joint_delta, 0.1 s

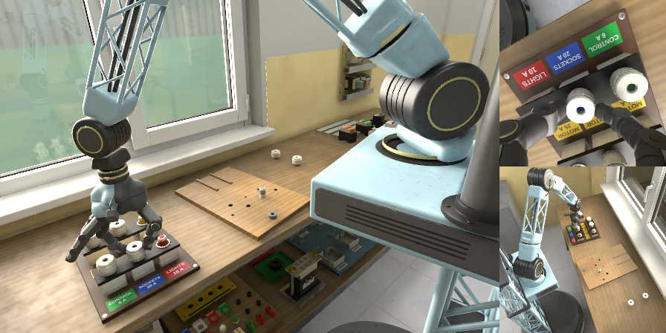R joints -45 43 -8 108 11 30 -21, 553 393 92, 0 0 -100, 64 77 0, 32, tips 0 -32 177, 30 124 157, 0 24 176, -30 125 157. Torso joints 551. Camera -50 644 544, 60 -69 -41, -77 -64 -5

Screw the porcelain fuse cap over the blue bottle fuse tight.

R452508438500586509703485t500517495i500500500m500489496r500500500
